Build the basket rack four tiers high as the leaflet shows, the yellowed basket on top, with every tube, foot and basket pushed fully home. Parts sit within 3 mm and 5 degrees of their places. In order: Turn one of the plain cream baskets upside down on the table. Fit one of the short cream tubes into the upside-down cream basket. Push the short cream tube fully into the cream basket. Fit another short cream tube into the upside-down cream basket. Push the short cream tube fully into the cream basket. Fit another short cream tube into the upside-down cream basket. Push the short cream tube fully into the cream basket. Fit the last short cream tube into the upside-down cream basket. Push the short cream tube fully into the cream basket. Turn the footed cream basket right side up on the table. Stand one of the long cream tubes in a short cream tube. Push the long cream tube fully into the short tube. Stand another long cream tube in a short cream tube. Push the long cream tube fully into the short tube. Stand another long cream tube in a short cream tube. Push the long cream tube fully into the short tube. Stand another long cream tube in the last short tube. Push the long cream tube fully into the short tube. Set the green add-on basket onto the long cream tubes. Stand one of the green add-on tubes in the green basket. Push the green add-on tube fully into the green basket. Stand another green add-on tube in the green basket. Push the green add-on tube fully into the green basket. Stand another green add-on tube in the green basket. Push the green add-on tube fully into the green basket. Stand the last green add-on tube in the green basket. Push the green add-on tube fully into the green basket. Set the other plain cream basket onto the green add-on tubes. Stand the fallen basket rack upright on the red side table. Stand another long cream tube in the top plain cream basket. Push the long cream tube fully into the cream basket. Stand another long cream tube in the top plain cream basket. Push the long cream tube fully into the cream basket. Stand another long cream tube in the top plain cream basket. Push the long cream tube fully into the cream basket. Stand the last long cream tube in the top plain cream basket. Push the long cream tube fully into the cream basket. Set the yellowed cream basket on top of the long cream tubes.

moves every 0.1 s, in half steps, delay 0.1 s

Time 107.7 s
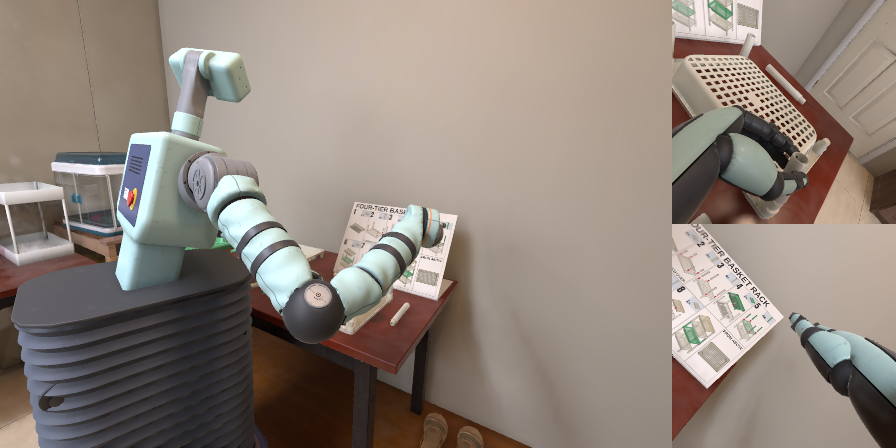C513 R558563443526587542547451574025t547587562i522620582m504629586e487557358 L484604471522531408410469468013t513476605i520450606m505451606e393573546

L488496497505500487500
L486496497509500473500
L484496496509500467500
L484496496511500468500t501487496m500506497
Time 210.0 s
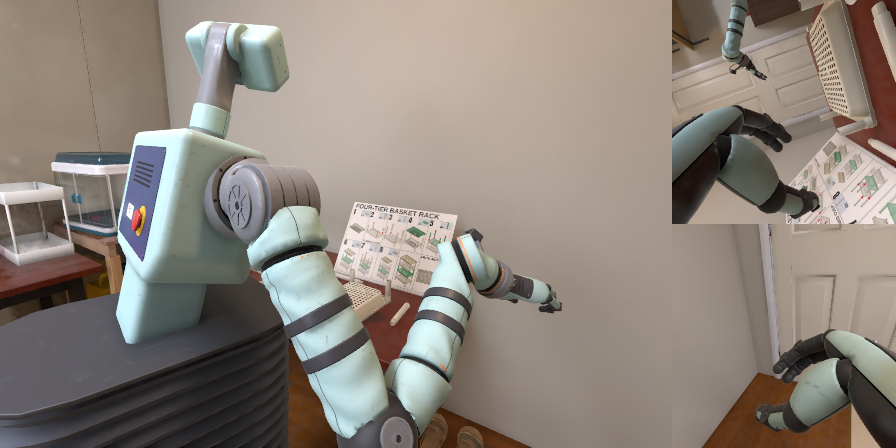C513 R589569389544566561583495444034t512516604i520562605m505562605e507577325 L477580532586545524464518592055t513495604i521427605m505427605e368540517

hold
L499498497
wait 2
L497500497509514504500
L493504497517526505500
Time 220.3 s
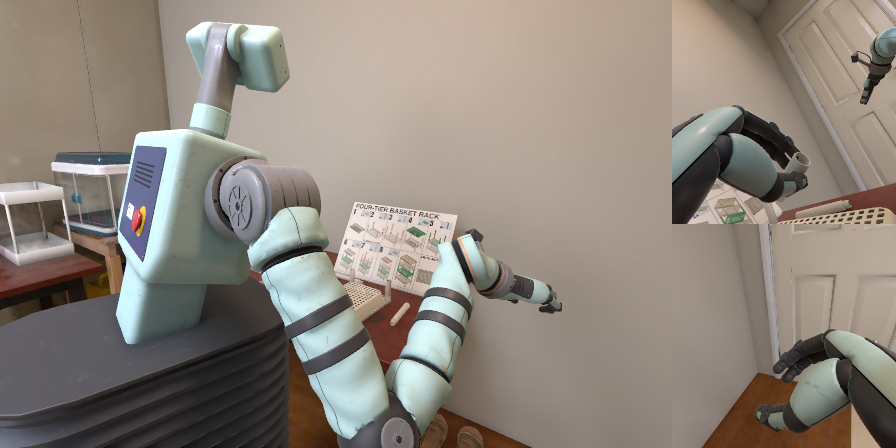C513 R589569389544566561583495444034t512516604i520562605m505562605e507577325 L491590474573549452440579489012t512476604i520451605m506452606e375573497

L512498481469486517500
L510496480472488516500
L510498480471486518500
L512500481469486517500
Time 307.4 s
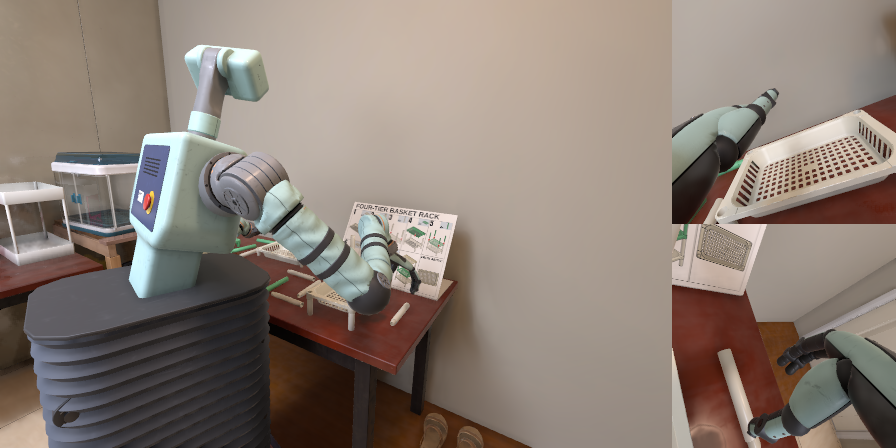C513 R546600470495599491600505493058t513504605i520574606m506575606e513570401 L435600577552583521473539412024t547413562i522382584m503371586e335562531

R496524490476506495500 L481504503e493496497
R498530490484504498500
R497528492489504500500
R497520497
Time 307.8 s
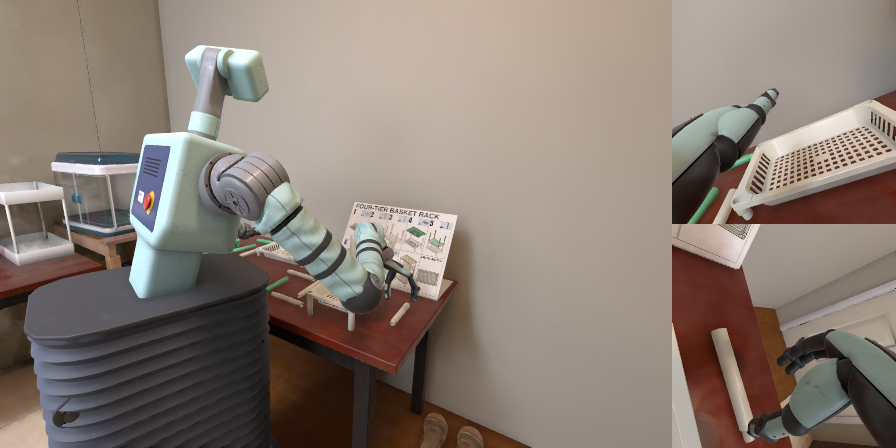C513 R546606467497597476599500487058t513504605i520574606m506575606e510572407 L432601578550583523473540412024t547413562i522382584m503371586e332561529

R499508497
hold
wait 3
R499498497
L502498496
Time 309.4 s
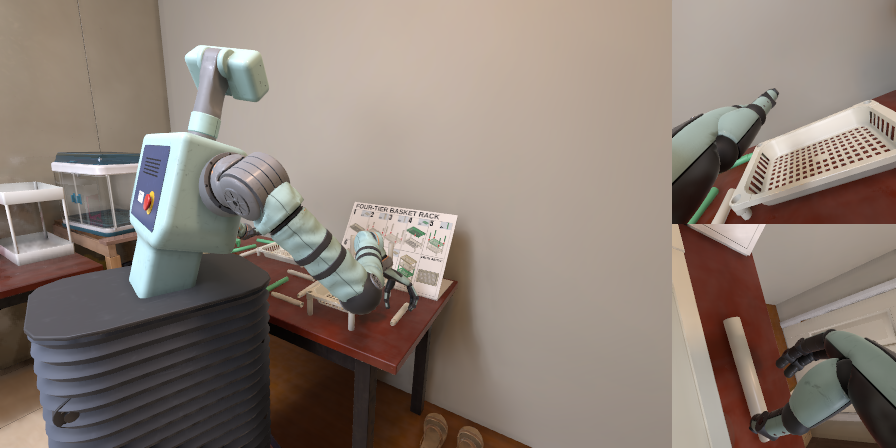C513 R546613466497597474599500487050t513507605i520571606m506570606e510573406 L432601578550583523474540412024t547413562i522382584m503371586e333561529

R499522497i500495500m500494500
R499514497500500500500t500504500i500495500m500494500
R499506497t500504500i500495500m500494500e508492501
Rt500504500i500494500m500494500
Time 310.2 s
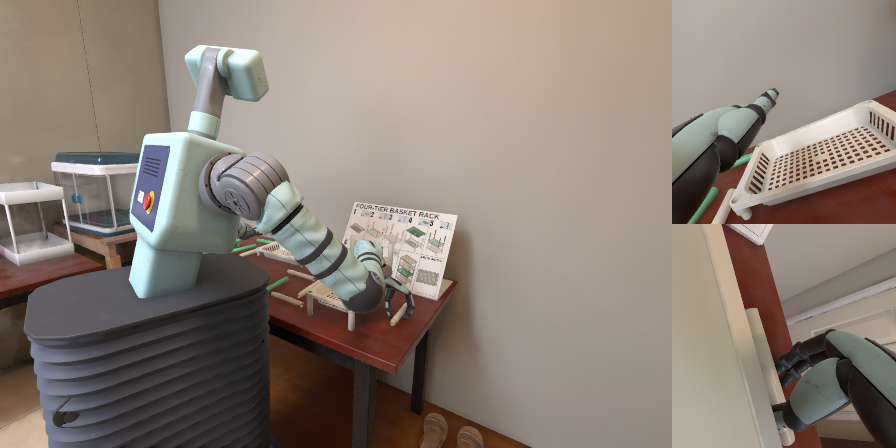C513 R546619466497597474599499486028t513516605i520558606m506555606e511572407 L432601578550583523474540412024t547413562i522382584m503371586e333561529

Rt500506500i500494500m500493500
Rt500506499i500493499m500493499
Rt500506499i500493499m500493499
Rt500505499i499497499m499497498
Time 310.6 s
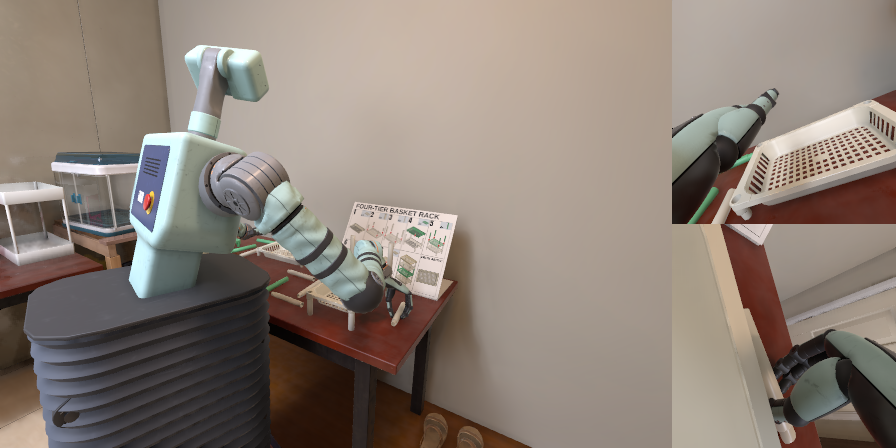C513 R546619466497597474599499486016t513521605i521552606m506548606e511572406 L432601578550583523474540412024t547413562i522382584m503371586e333561529

Rt501511497i499496498m499496497
Rt501517495i498494498m499494496
Rt502517495m499493497
R498492499i498493498m499492497
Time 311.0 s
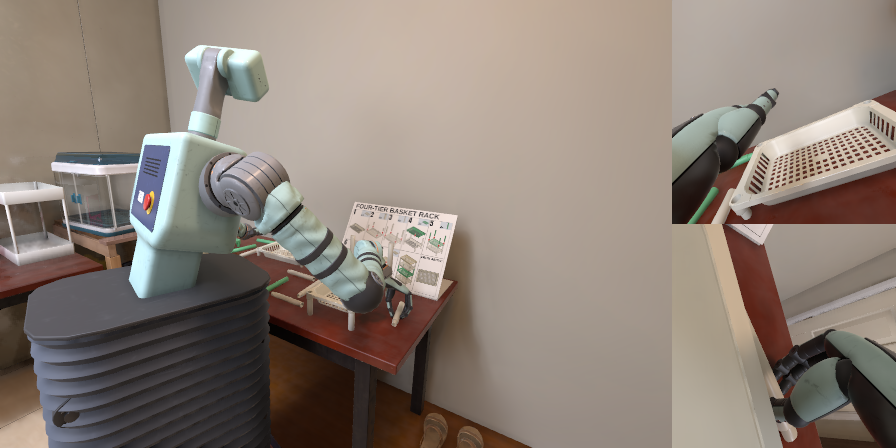C513 R546619466497597474599500486013t513523604i520550605m505547605e511572406 L432601578550583523474540412024t547413562i522382584m503371586e333561529

R499482497m499492496
R499468497i499492497
R498458499
R498456499
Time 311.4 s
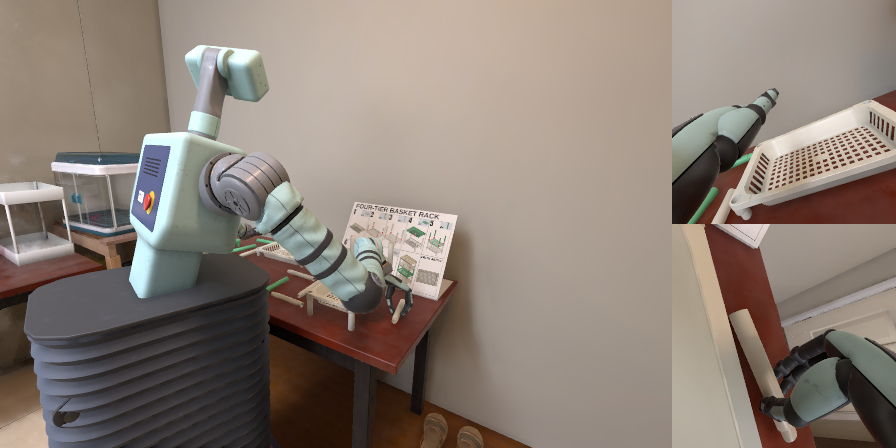C513 R546615466497597474599500486013t513523604i520550605m505546605e510572406 L432601578550583523474540412024t547413562i522382584m503371586e333561529

R501460498
R501476498
hold
R498496499
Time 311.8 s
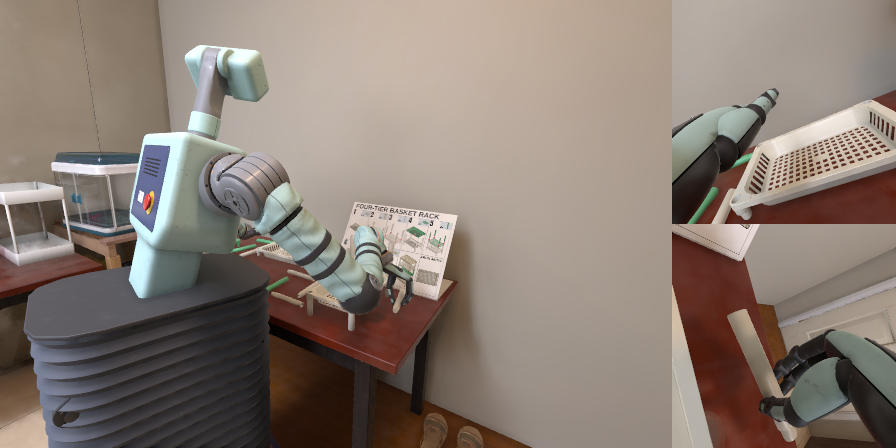C513 R546608466497597474599500486013t513523604i520550605m505546605e509573407 L432601578550583523474540412024t547413562i522382584m503371586e333561529

hold
hold
R493492495508498501500 L510492480497502497500
R487486490518496503500t501516496 L524488458492508492500
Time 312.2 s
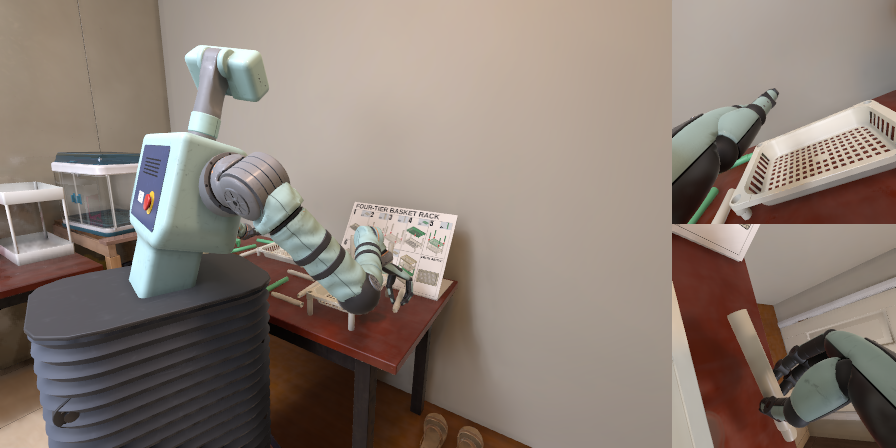C513 R545608467497597475599500487013t513523604i520550605m505546605e509573407 L433601577551583523473540412024t547413562i522382584m503371586e333561529

R480482485526496504500e506498448 L537484437490514487500e506508500
R475478483532496507500e506494438 L546480420488518486500e511512500
R473476482536494508500e500494431 L551480413488522486500e517516501
R473476482538494507500 L553480414488524486500e520516504
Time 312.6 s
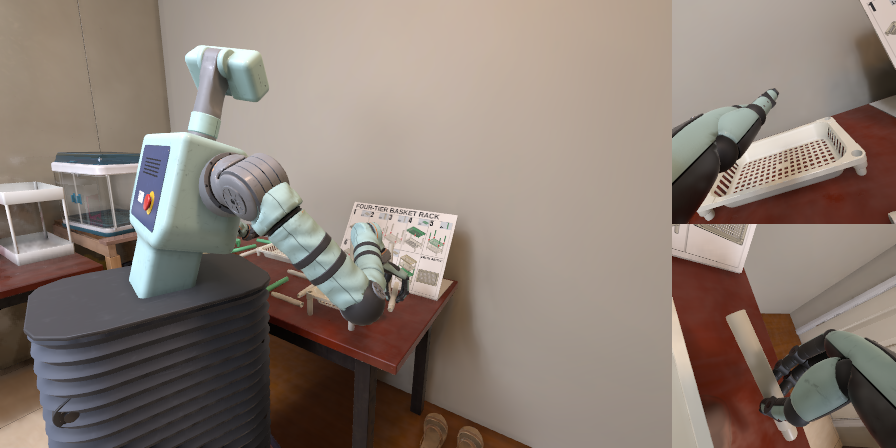C513 R541604464494600496599506491013t512523605i520550605m505546605e510573397 L442598562560580510467536413024t547413562i522382584m503371586e334563528

R473478482536494506500 L553480414490524487500e523516507
R473478482536494508500 L553480414491526490500
R473478482537494509500 L553480414493530491500
R473478482538494507500 L553480414495530491500
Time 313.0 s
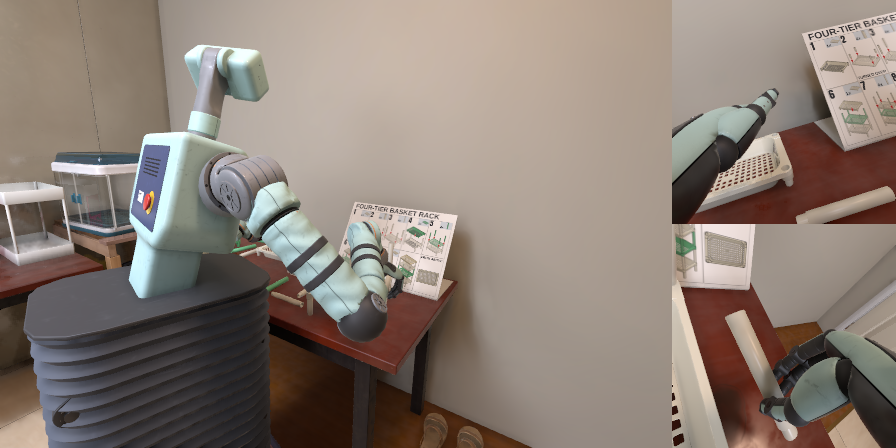C513 R534599462488596524599513498013t512523605i520550605m505546605e508571381 L454594543566574493454533418024t547413562i522382584m503371586e339567528

R472478484536492506500 L553480414497532492500e543516522
R472478484536492506500 L554478412499534493500e551512528
R472480484537494509500 L553478414500534494500e558514528
R472480484537494509500 L553480414504534495500e567514527
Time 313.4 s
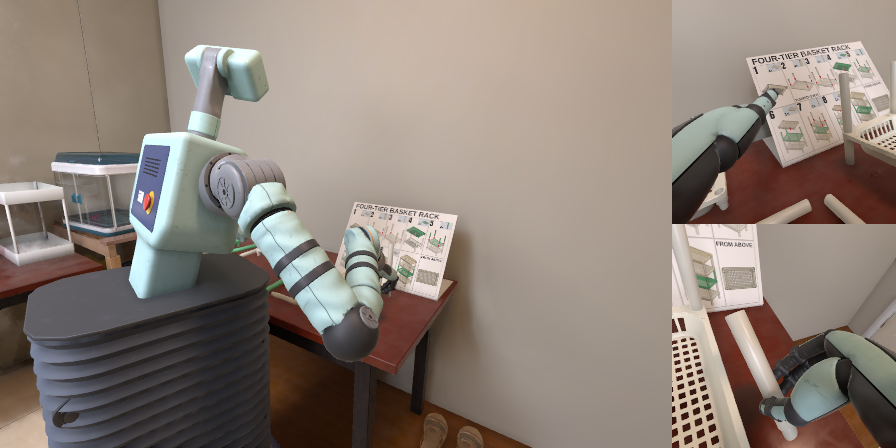C513 R528594459480583552598518509013t512523605i520550605m505546605e500569362 L468589521566570474436536432024t547413562i522382584m503371586e351573533

R472480484536494506500 L556480413509534495500e575512529
R472480484536494506500 L556478413510534496500e584508528
R470482483538494507500 L553478414512534498500e591506527
R471482486538494507500 L553478414513534499500e599502523
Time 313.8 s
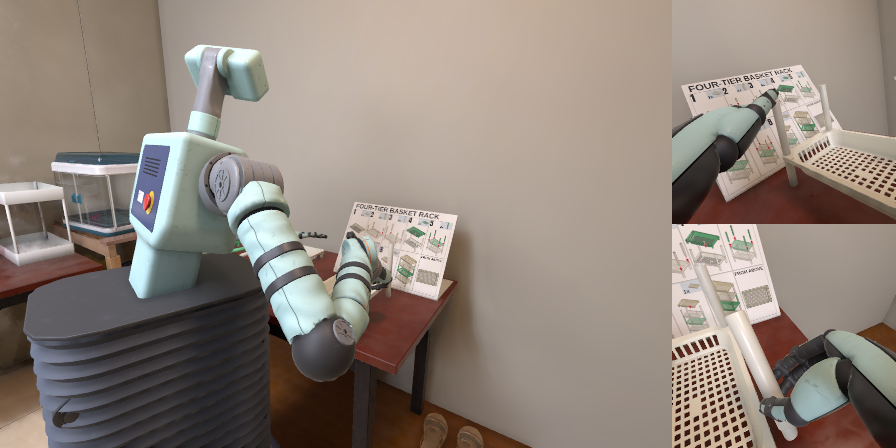C513 R522590456474568569596519518013t512523605i520550605m505546605e492567352 L479586504562571465424542450024t547413562i522382584m503371586e364575537

R471482486538494507500 L553478414518532499500e605498518
R473482487538494507500 L553478414520532498500e609492513
R473486487534494507500 L553478414522530498500e612486505
R476494490532494507500 L552478416524530499500
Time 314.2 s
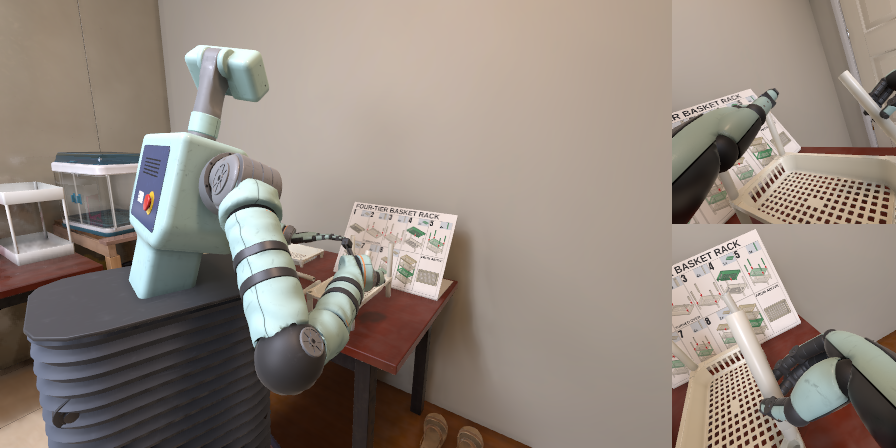C513 R516585454467545583594518527013t512523605i520550605m505546605e481565343 L491582484554575462416548476024t547413562i522382584m503371586e386575540

R482508492526496506500 L551478417526528500500
R487516495516498502500 L549478418529526499500
R493516497510498502500 L548478420531524498500
R494512498 L547478422531522498500e608458469
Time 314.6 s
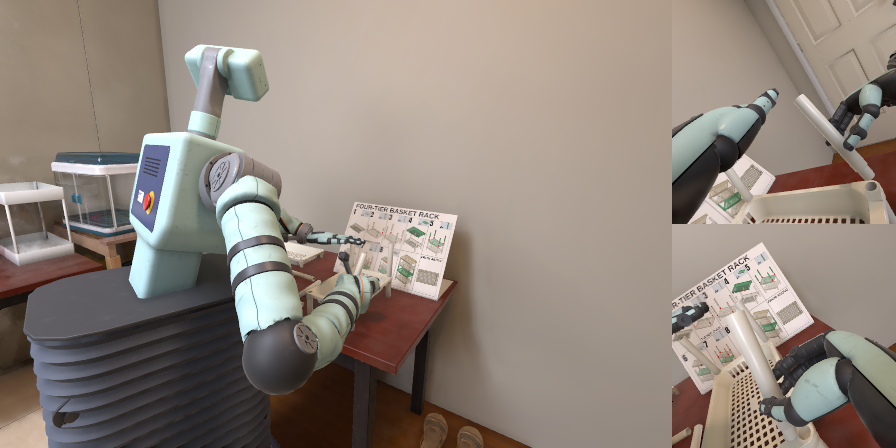C513 R513587452464530588593516533013t512523605i520550605m505546605e478561339 L502578466547582468414550504024t547413562i522382584m503371586e411571537

R496506498t501517495m500493497 L544480425531520498500e601454464
L540480430529518497500e586456460
L528484449522512498500e562464465
L516488467513508499500e537476479
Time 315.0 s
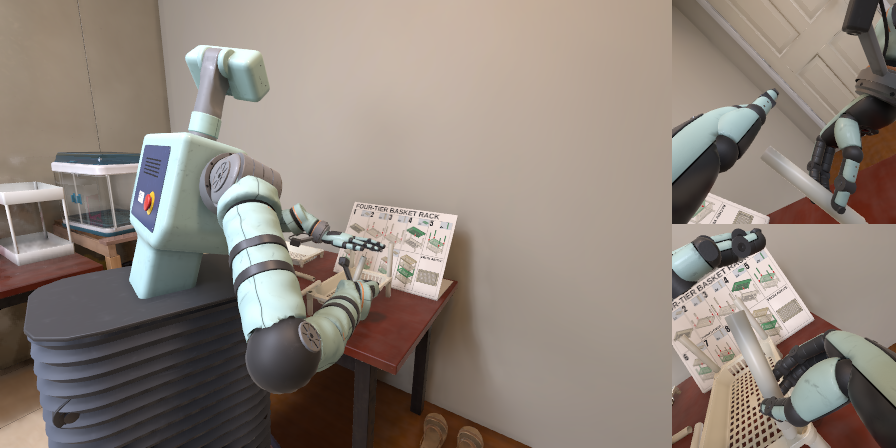C513 R513589452463528589593516533013t512523605i520549605m505547606e479560338 L512575451544588481417548527024t547413562i522382584m503371586e433562529

L506492485e517488490
hold
L499496502501500498500
hold
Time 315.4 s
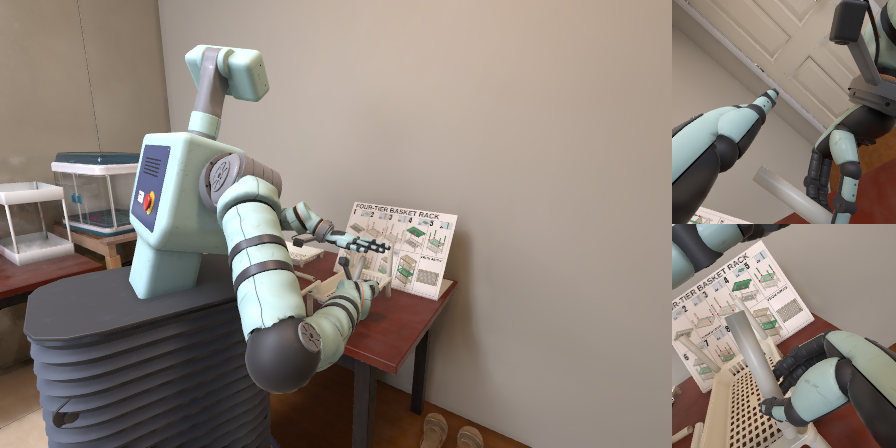C513 R512589452463528589593516533013t511523605i520549605m505547606e479560338 L513574448544588483417547531024t547413562i522382584m503371586e437559526

hold
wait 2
R497496503 L496496500
L495496502
hold
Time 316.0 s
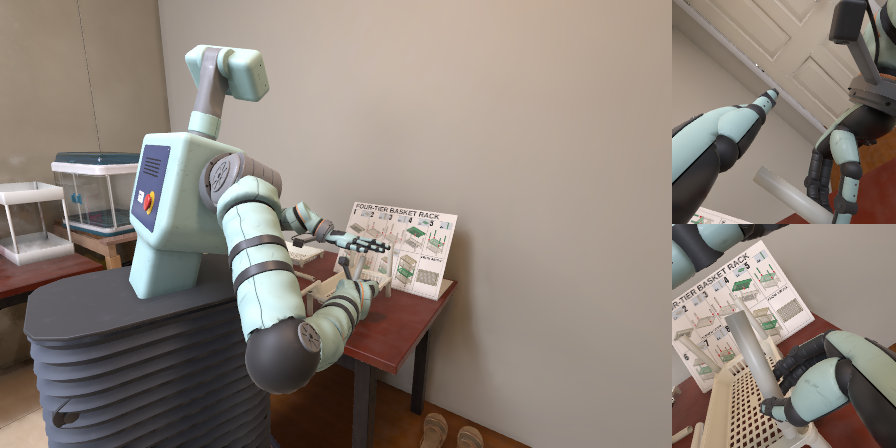C513 R512589452463528589593516533013t511523605i520549605m505547606e479560339 L513574448544588484418547531024t547413562i522382584m503371586e437559526

hold
Rt503517495
hold
R498500499499500502500
R503506497496500505500
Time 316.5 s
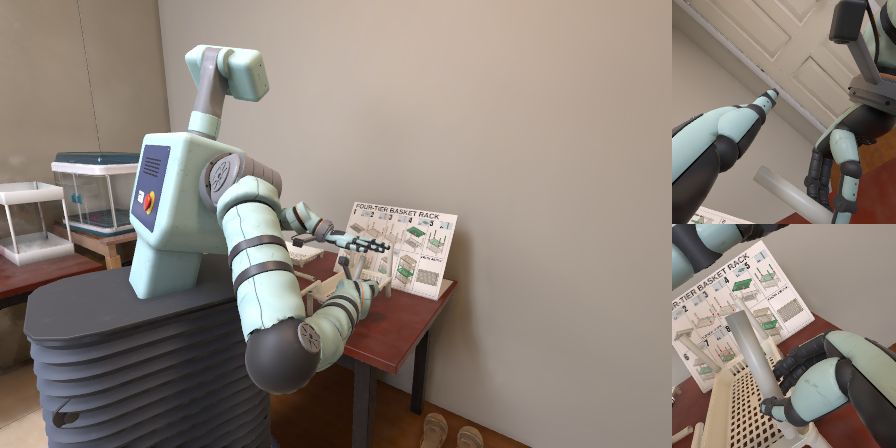C513 R512589452463528589593516533013t512523605i520549605m505547606e479560339 L513574448544588484418547531024t547413562i522382584m503371586e437559526

R505508498496502505500
R500508500
R500504500499500502500
R502502501
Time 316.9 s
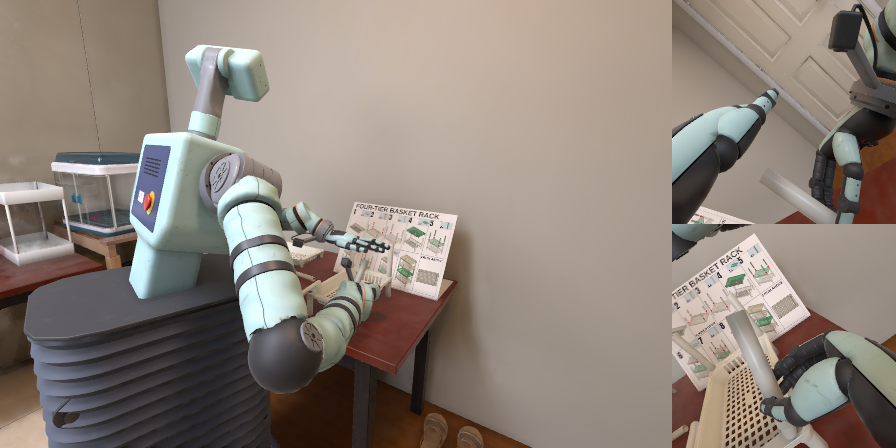C513 R513591452463529588593520532013t512523605i520550605m505547606e480560339 L513574448544588484418547531024t547413562i522382584m503371586e437559526

R504500502 L498500499
R504498502 L498506499
R499496502501500492500 L498512499
R492494499507500479500 L500516500
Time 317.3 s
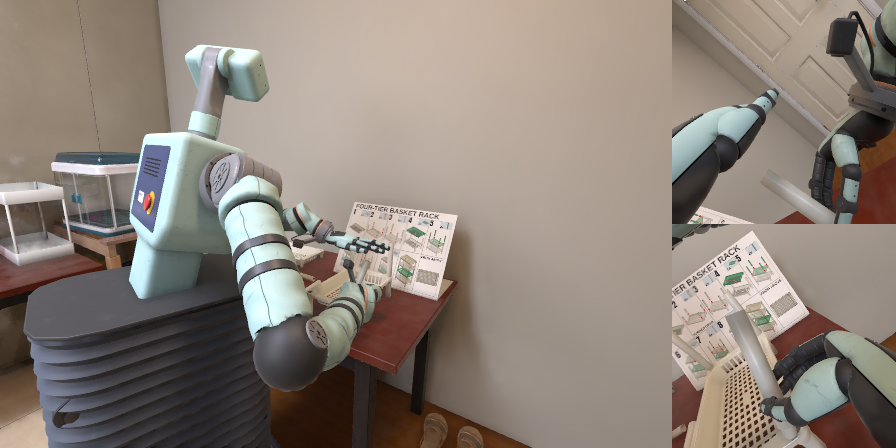C513 R514592452463529588592521532013t512523605i520550605m505547606e481560339 L513575448545588484418547531024t547413562i522382584m503371586e437560526

R486492497510500470500 L500518500
R484494496511500468500 L498518499
R484496496510500470500 L498518499
R484500496509500473500 L500518500
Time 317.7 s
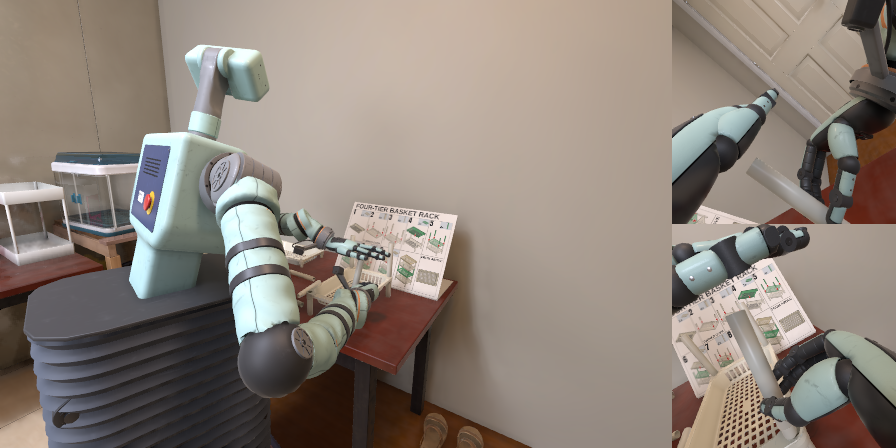C513 R513591452469530590594500533013t512523605i520550605m505547606e476562339 L514580448544588484418547531024t547413562i522382584m503371586e436562525

R486502497508500480500 L500516500499500502500
R490502498505500487500 L500510500
R494502500 L500504500
hold
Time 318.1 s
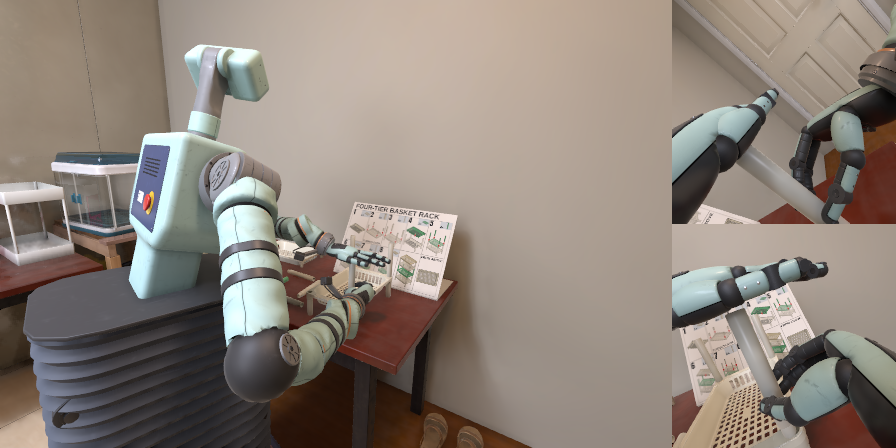C513 R510592451474529592593483532012t513523605i520550605m505547606e472564339 L514583448544588483417547531024t547413562i522382584m503371586e435563525

hold
hold
R499486502498500506500 L498468499e513482505
R501474503495500511500 L498444499e520472508
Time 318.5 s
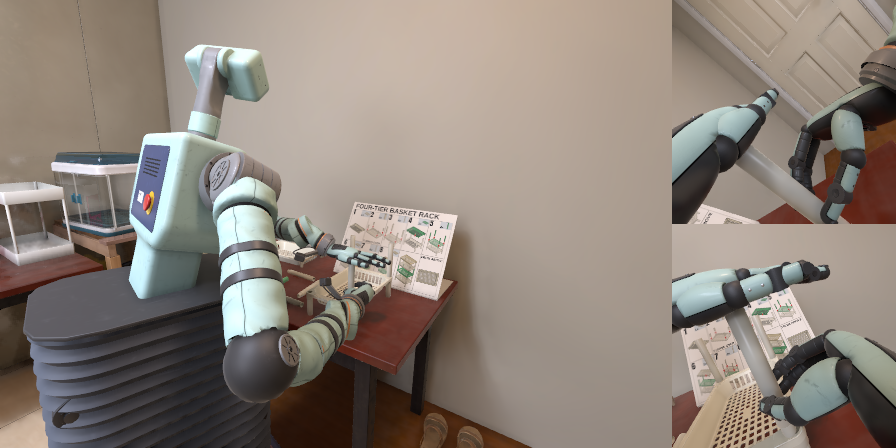C513 R510591451474529592593483532012t513523605i520550605m505547606e472564339 L514583448544588483417547531024t547413562i522382584m503371586e435563524

R506478502492500520500 L496458500
R510490502488500530500
R512496503489500532500 L498494499
R512496503489500532500
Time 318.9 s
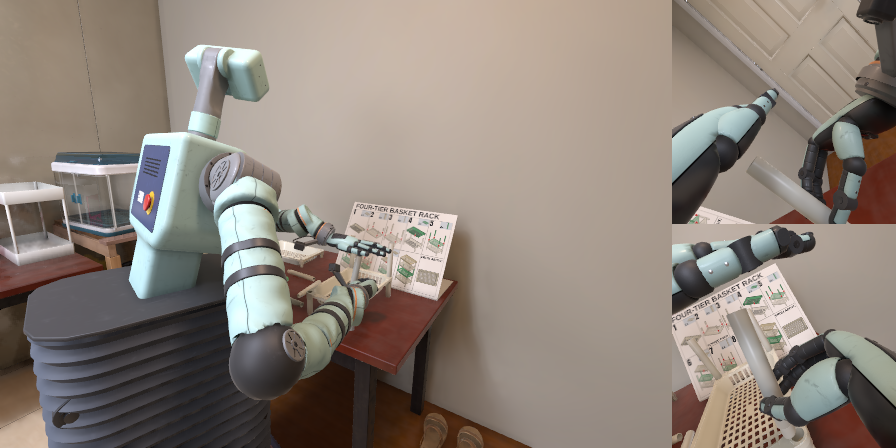C513 R512589451468530590594502533012t513523605i520550605m505547606e474562338 L514576448544588483417547531024t547413562i522382584m503371586e437560526

R509496504490500524500
R506498502494500515500
R502498501497500507500
hold
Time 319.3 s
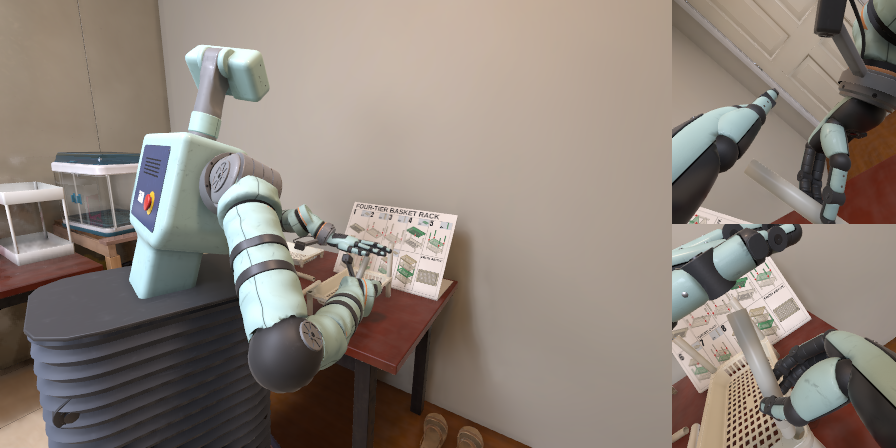C513 R514589452463530588593519532012t513523605i520550605m505547606e480560339 L514576448544588483417547531024t547413562i522382584m503371586e437559526

L497498501
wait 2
R497506501499498497500
R497514501500498496500
R498512499
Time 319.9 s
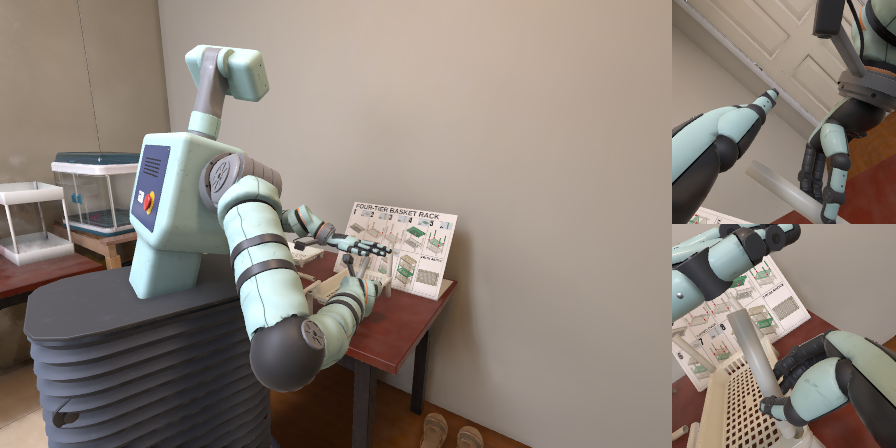C513 R514590452463531588592519533012t513523605i520550605m505547606e481560339 L514576448544588483417547531024t547413562i522382584m503371586e437560526

R498508499
R501502503
R503500503
R504498502
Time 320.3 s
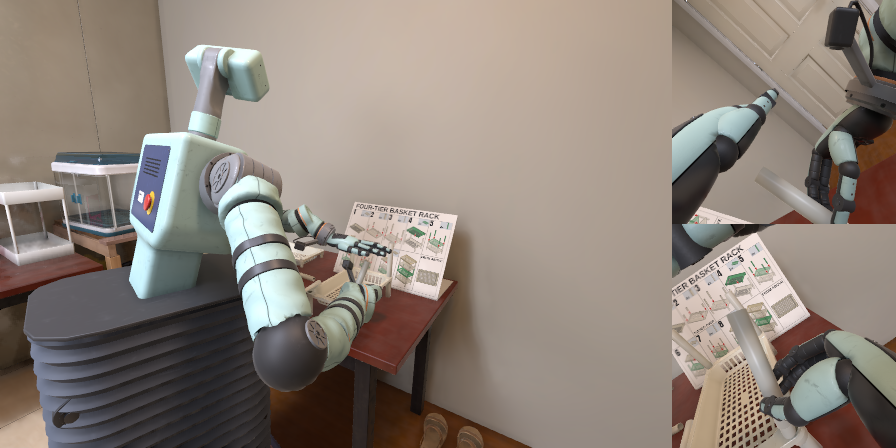C513 R514592452463531588593518533012t513523605i520550605m505547606e481560339 L514576448544588483417547531024t547413562i522382584m503371586e437560526

R504496502501500498500
R496496498503500486500 L498502499
R488494497509500473500 L498510499
R484494496511500468500 L498516499
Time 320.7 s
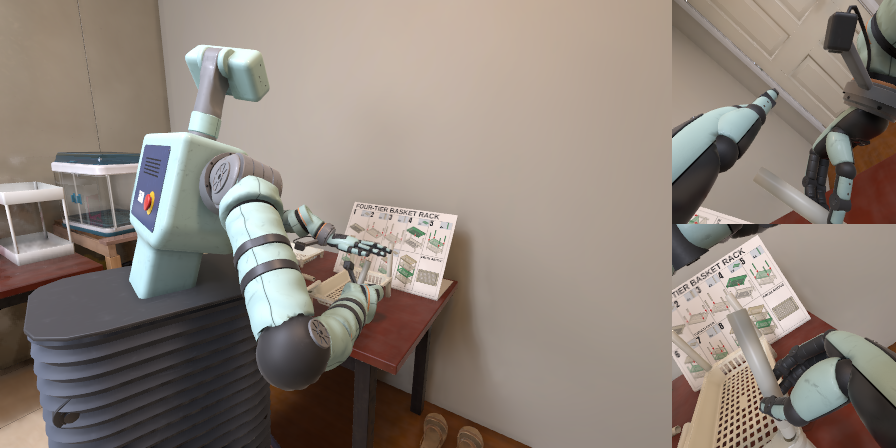C513 R515592452464531588593514533012t513523605i520550605m505547606e481560339 L514577448544588483417547531024t547413562i522382584m503371586e437560526

R484496496511500468500 L499520502
R484498496511500472500 L501520503
R484500496510500476500 L500518500
R488500497507500483500 L498514499
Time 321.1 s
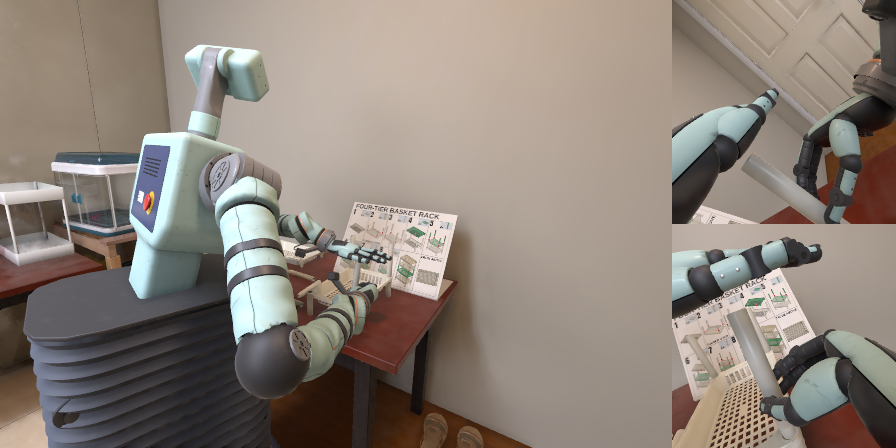C513 R513592451471531591594489533012t513523605i520550605m505547606e475563339 L515582448544588483417547531024t547413562i522382584m503371586e436562525

R492500499503498493500 L498508499
R496500500 L500502500
hold
hold
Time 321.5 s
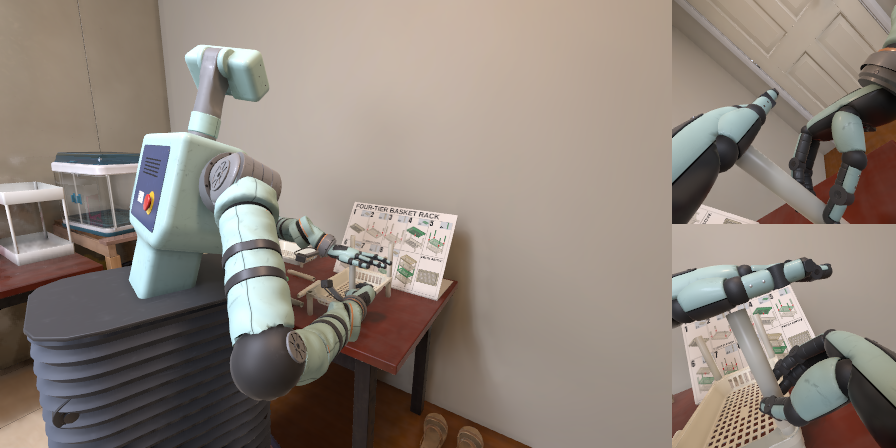C513 R511593451473530591592481533012t513523605i520550605m505547606e474563339 L515584448544588483417547531024t547413562i522382584m503371586e435563524

hold
L497502501
R500496500 L497510501
R500496500499500502500 L498512499
